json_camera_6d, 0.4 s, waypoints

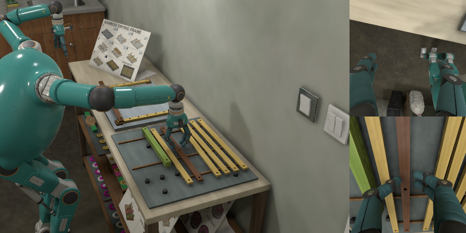R 14 113 1697, 4 87 50, 91 -23 34, 25, tips 0 -22 146, 12 20 146, -12 20 146. L -631 -373 2264, 0 87 49, 51 42 -75, 126, tips 0 75 145, 12 -74 147, -12 -74 147. Base. Camera 958, 0 -88 -48
{"right": {"position": [0.014, 0.113, 1.697], "rotation": [-0.409, -0.438, 0.801, 0.912, -0.234, 0.337], "gripper": 0.025, "thumb": [0.000, -0.022, 0.146], "index": [0.012, 0.020, 0.146], "middle": [-0.012, 0.020, 0.146]}, "left": {"position": [-0.631, -0.373, 2.264], "rotation": [0.860, -0.246, 0.447, 0.510, 0.419, -0.751], "gripper": 0.126, "thumb": [0.000, 0.075, 0.145], "index": [0.012, -0.074, 0.147], "middle": [-0.012, -0.074, 0.147]}, "base": [0.000, 0.000, 0.000]}

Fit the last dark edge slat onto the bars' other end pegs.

{"right": {"position": [0.008, 0.123, 1.699], "rotation": [-0.408, -0.438, 0.801, 0.912, -0.235, 0.336], "gripper": 0.024, "thumb": [0.000, -0.021, 0.146], "index": [0.012, 0.019, 0.146], "middle": [-0.012, 0.020, 0.146]}, "left": {"position": [-0.631, -0.373, 2.264], "rotation": [0.860, -0.246, 0.447, 0.510, 0.419, -0.751], "gripper": 0.126, "thumb": [0.000, 0.075, 0.145], "index": [0.012, -0.074, 0.147], "middle": [-0.012, -0.074, 0.147]}, "base": [0.000, 0.000, 0.000]}
